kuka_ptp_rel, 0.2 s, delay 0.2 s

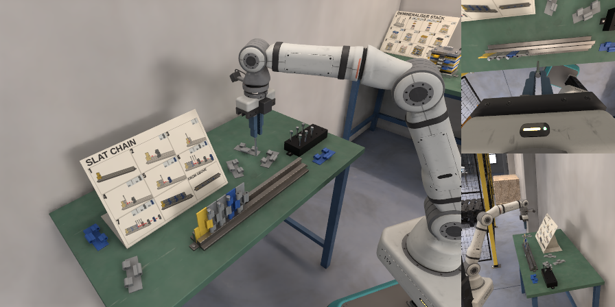R joints 37 20 68 0 91 27, 497 -326 296, 0 -1 -100, -90 -44 0, 11. Torso joints 382. Base. Camera 766 409 782, -20 -79 -58, -96 29 -6

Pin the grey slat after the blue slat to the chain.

PTP_REL {A1 -2.25, A2 1.83, A3 1.41, A4 -0.01, A5 -3.24, A6 2.25}
GRIP(0.0)
